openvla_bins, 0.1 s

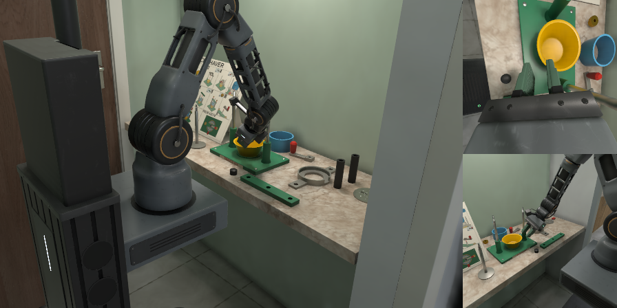R 48 -47 1332, -22 41 89, 65 -61 44, 24. Base. Camera 591, 2 -92 -40

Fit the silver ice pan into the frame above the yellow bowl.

134 128 124 122 119 118 65 128 128 128
